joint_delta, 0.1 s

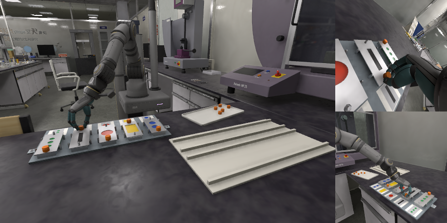R joints 21 29 -8 101 126 -29 -93, 478 -303 839, 2 -7 -100, 34 -94 7, 11, tips 13 28 104, 18 53 106, 3 49 105. Torso joints 460. Base. Camera 1146 -219 1112, -87 34 -35, 37 93 -1

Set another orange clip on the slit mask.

R500500500500500500500503t501498500i500502500m500502500 B500500500
